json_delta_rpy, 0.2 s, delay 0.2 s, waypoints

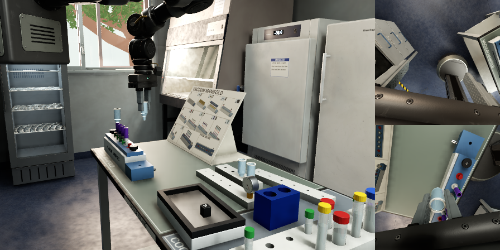R 483 -208 213, 0 0 -100, -97 25 0, 27. L 503 384 452, 0 0 -100, 0 -100 0, 110. Base. Camera -502 -669 362, 94 28 -20, 29 -96 0

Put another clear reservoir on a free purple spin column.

{"right": {"position": {"x": 12.6, "y": 97.7, "z": 0.0}, "rotation": {"roll": 0.3, "pitch": 0.3, "yaw": 0.1}, "grip": 0.17}, "left": {"position": {"x": -0.4, "y": -0.3, "z": 0.7}}}
